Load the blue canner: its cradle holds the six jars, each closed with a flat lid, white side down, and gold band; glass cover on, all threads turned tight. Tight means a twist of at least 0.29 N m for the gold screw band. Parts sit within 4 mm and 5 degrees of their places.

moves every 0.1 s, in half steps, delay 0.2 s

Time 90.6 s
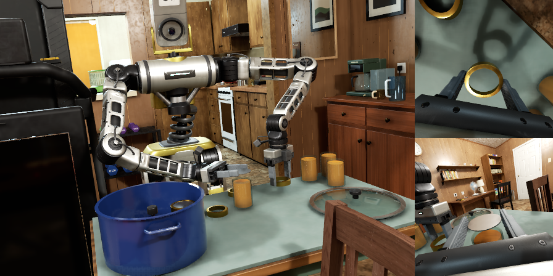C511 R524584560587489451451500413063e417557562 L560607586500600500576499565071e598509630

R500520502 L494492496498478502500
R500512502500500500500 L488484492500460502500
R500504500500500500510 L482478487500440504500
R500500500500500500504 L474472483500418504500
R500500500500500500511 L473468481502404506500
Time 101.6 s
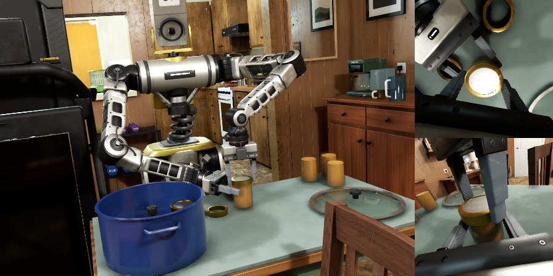C511 R525601560586517452451499413065e418558563 L523595561500600500600500500071e576502591

L502502502500590500500
L502500500500568498500
L502500500500548498500
L500500500500528500500
hold
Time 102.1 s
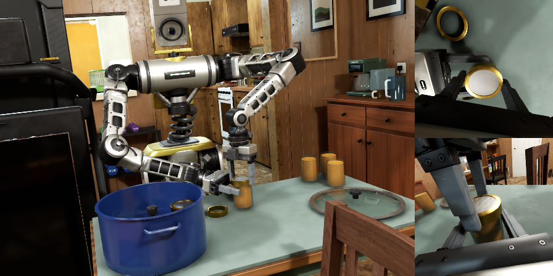C511 R525601560585517450449500414066e419558563 L523595561500600500571500429071e575500590

L500500500500506500500
hold
hold
R500500502500494500520 L500500500500506498514
R502500502500492500500 L500500498500508498500
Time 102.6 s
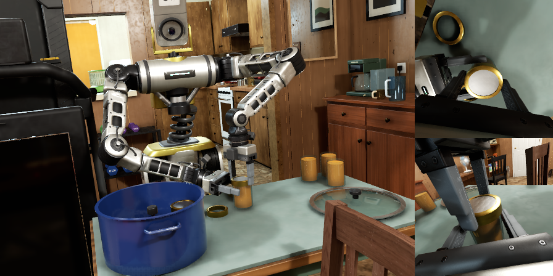C511 R524601560585517450449500414065e419558563 L523595561500600500566500425070e575500590

hold
R500500500500496500500 L500498500
L500488502
R500500500500500502500 L502476502
R502498500504500508500 L510470504500494502500
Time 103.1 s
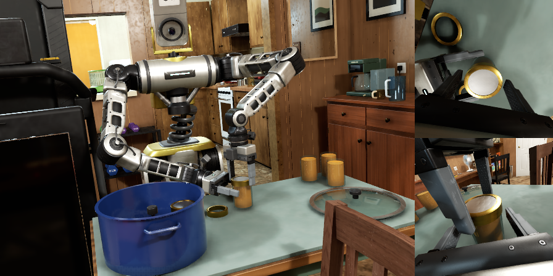C511 R525601560587517453453500412085e418557562 L523595561501600500563499423084e575500590

R502494500509500518500 L524470509500486502500
R500490498519500533500e495480478 L547474517502470504500e539478543
R500488498525500545500e507464464 L569476526504458504500
R500488502528500551500 L583478533506452504500
R500488504530500553500 L587482535508448506500e559512592
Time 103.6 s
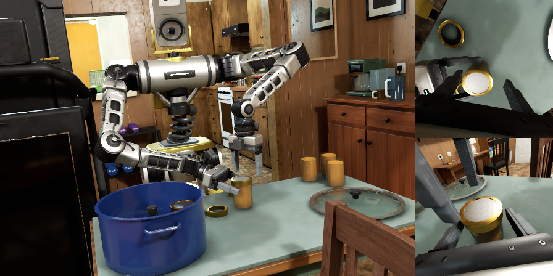C511 R525600560582537456452500412085e417555559 L531588563499600501574501433084e581495596

R496492504530500555500 L591486535508446506500e555518600
R494492502532500559500e555448472 L597488537508444504500e547522603
R494492502534500561500e554472492 L601488537508442502500e535520601
R494492506536500561500e566470498 L607492541512436502500
R496494506534500559500e576462502 L613496541514432502500
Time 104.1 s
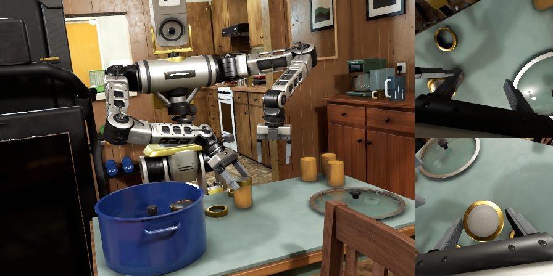C511 R524596560552581472452501412085e429539548 L555583573492600505597508477084e595497621

R498494506529500547500 L617502544514432502500
R498496506519500531500 L619504544514432500500
R496500504510500516500 L617508546516432500500
R498500502504500506469 L617512544518432501500
L611518541518436499500
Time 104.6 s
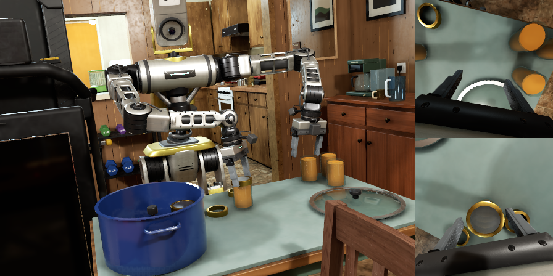C511 R524595561514599494452502412085e445532549 L586583584485598510591510539084e600500643

L599520537516444498500
L573516528512458498500
L547510517508472498500
R500500500 L524506509504488498500
R500496500 L508502502
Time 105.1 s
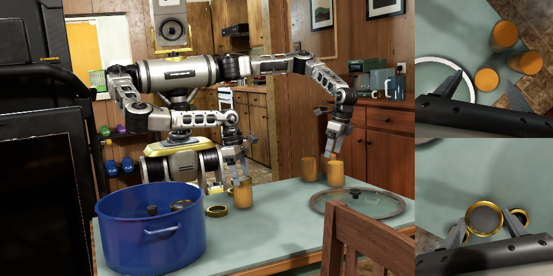C511 R523595561513599495452502413070e446531549 L610587593478597515561502579084e600502647

R500484500 L502500500500500498500
R500466498
R494436492500506500500
R486408488500512500500
R471396475502524500500
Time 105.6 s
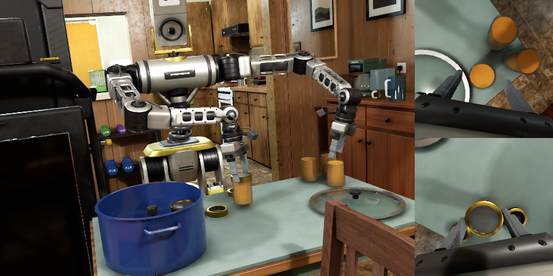C511 R523590561513599495451502413070e446530548 L613587594479597515558500582084e600502646

R455398461504538502500
R438412444506552502500
R428426436506560502500
R418440427506566504500
R414446425506570504500
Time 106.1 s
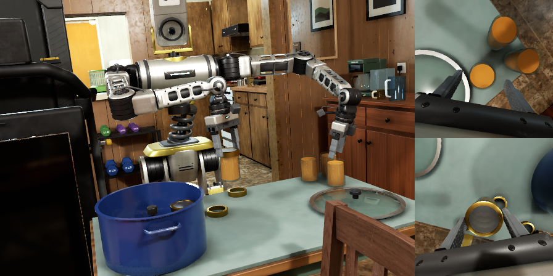C511 R512566551510599495426504433070e437520542 L613587594479597515558500581084e600502646

R412452423506574504500
R412456423504574504500
R410464423502574504500
R410470421500574504500e428466500
R408476419500576504500e434458502
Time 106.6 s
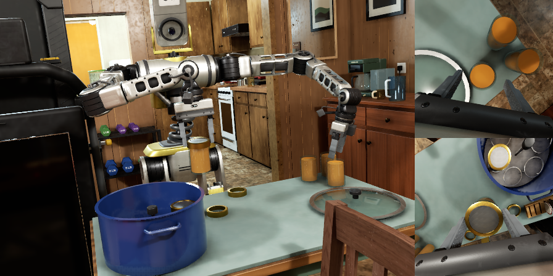C511 R489553531504600495400503493070e418514538 L612587594479597515558500581084e600502646

R408480419500578506500e442470506
R406488421500578506500e452488509
R406494419498576506500e460494509
R406502419496576506500e464492509
R408508421494576506500
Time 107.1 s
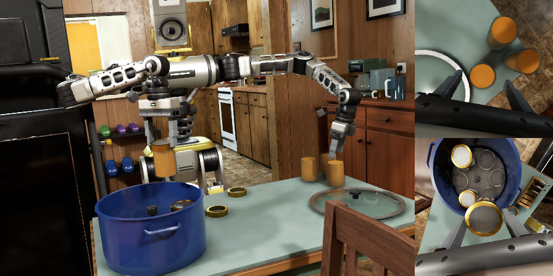C511 R464549510496600496420499560070e402508539 L612587594479597515558500581084e600502646

R412514425494572506500
R418516429494568506500
R438514446494552504500
R461510465496532504500 L500500500
R482504483498516502500
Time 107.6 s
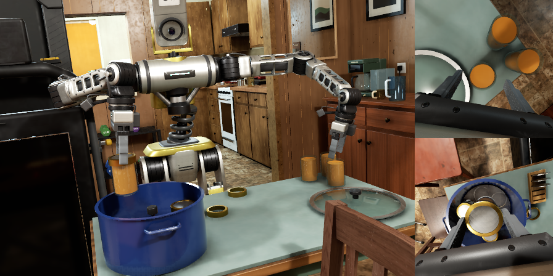C511 R440552490488599496474500597070e395507541 L612587594479597515558500581084e600502646

hold
hold
hold
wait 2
R502496504
hold
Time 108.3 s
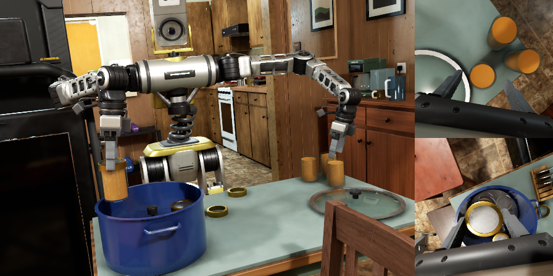C511 R437553487487599496485502599070e395508541 L612587594479597515558500581084e600502646

hold
hold
hold
Re496478500
Re494466500
Re496468500
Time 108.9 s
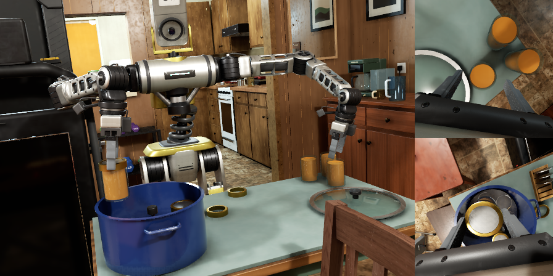C511 R437553487487599496484501599070e395508541 L612587594479597515558500581084e600502646

Re498470500 Le500498502
hold
hold
hold
R500510500 L500510500
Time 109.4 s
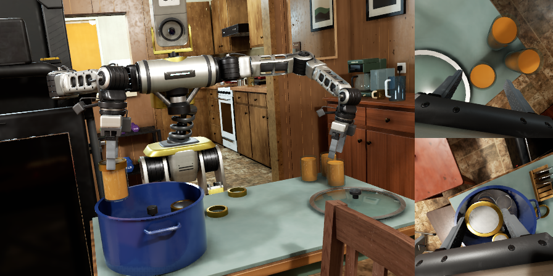C511 R437553487487599496485502599070e394501541 L612587594479597515558500581084e600503646

R500528500 L500524500500498500500
R500554500498500500500e498516500 L498538500
R500576500498502498500e500526500 L498544500500498500500
R500590500e502538502 L500536502
R500594500498500498500e504540502 L500522500
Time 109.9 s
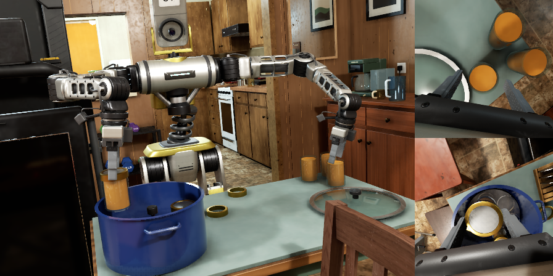C511 R437562487487599495485503599070e394503541 L612593594479597515557500582084e600504644

R498586500e506536502 L500512500
R500568500498500498500e508530500 L500502500500500500468
R500550500
R500538502
R500528500
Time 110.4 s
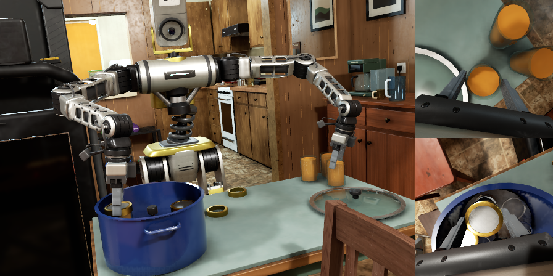C511 R437585487489599494485504599070e395513542 L612597594479597515557500582065e600506642

R500520500
R500510500
R500504500500500500510 L500494502
R500502502500500500507 L500480500
L496464496500498500500
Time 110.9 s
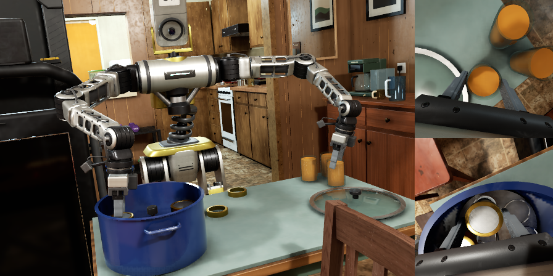C511 R437591487489599494485504599070e397516542 L612597594479597515557500582065e600506642

L478448483500496500500
R498498500 L455438471500492500500
R498486500 L429446454498488500500
R498466500 L410462443498486500500
R500436502 L402478439500484500500
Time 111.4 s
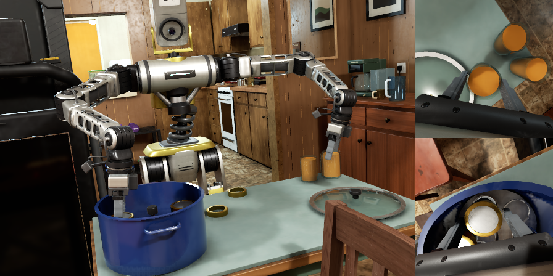C511 R437591487489599494485504599077e397516542 L606586590478597514553500585065e600503645

R500412508 L400486437500484500500
R491406534502498502500e462454509 L400494437500484500500e492486440
R480414563504496504500e445456518 L400496437500484500500
R471442591506494504500e435470528 L400498437500482500500
R469474611506492504500e429486538 L400500437500482502500
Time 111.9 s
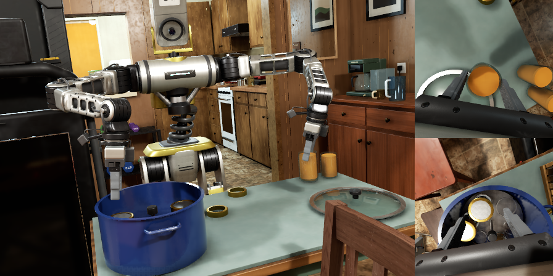C511 R436571492488599495484504599077e391509543 L580583574477597511541500591065e599501636

R466504619506490506500e435498540 L402504437498484502500
R466526621508492506500e443506540 L402508437498484500500
R466544617508492504500 L402510437500484500500
R469560613508492504500 L402512437500484500500
R471572605506492504500 L402518439500484500500
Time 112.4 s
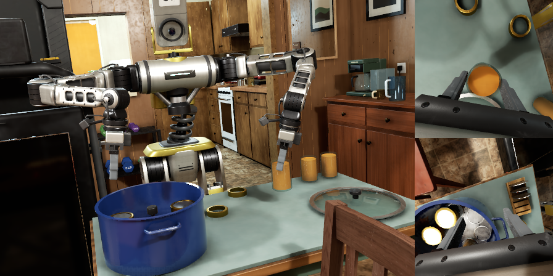C511 R428569521484599498477498597077e374505553 L553584557476597506526500597065e594500616

R473578597506494504500 L406520439500484502500
R475578587506494502500 L410520441500484502500
R480572573504494502500 L420518448498486500500
R486554552504496502500 L441514462498490500500e455510457
R493534532 L463508477500494502500e469506471
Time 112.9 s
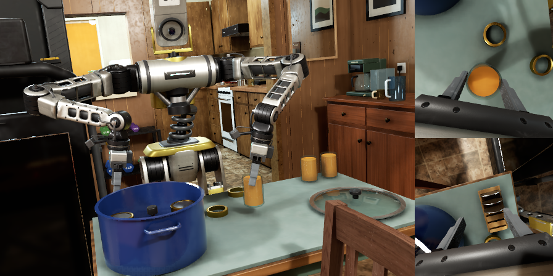C511 R420588547481598501471493595077e365511562 L527590541474597504512499599065e580505595

R498516514e502500498 L484502488
hold
hold
hold
hold
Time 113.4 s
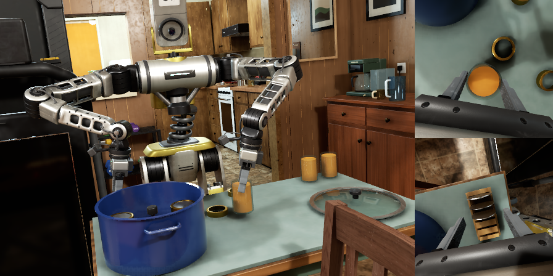C511 R419594552480598502470492595077e364513563 L520592536474596502508500600065e572507588

R500500500
hold
L500498500
R498500498
hold
R500500500
hold
R500508502 L500504500
R500524502 L500516502500498498500
R500542500 L502524502
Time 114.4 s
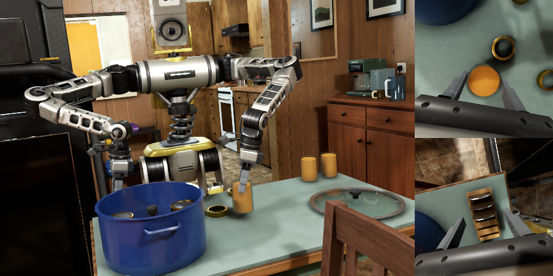C511 R419595552480598502470492595077e364513563 L520592536474596502508500600065e572507588

R500556500 L502524500
R500554502 L502516500
R500540502 L500506500
R500524500 L498502500500500500515
hold
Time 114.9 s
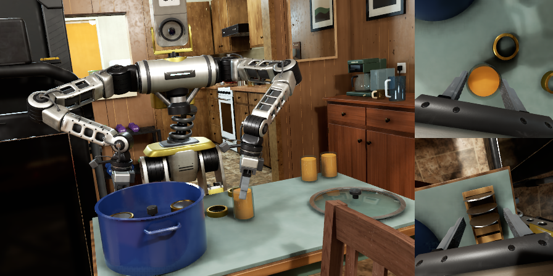C511 R419605552480598502470491595077e367518561 L521597537475597502507500600065e571510587

R500502500
hold
R500500500500500500482
R500500500
hold
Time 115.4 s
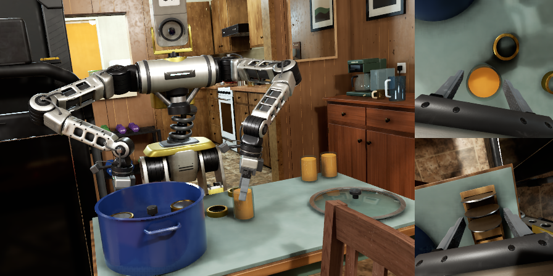C511 R419609553480598502470492595077e368519561 L520598537475597502507500600080e571510587

hold
L502492500
L502480500
R500498500 L500468504
R500496500 L500464510500498500500
R502488500 L499466530500492502500
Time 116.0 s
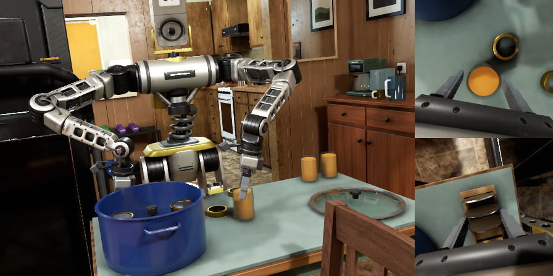C511 R419609553480598502470491595063e368519561 L521596537475597502507500600080e572509587

R502476500 L498472560498484506500
R504466502500498500500 L499480588496476508500
R508460502498498500500 L499488608496470510500
R524460501492490496500 L498500618498468510510
R550464502482474489500 L496512620500468512500
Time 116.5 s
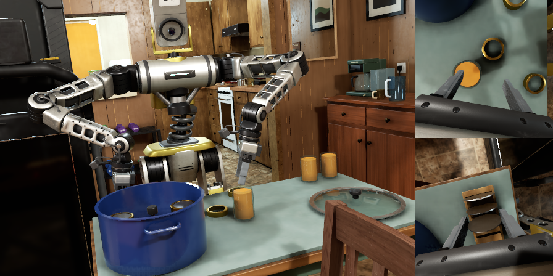C511 R419604553480598502469492595063e367517561 L521588548472596497496502600080e581502596

R580468500472458485500 L494524618500468514500e549536594
R608468501461448483500 L495538616500470514500
R622470500453440483500e571530452 L497550602500474512500
R628472496448438486500e592534449 L497560584500478510500e518562581
R630472488444438492500 L498558558500484506500
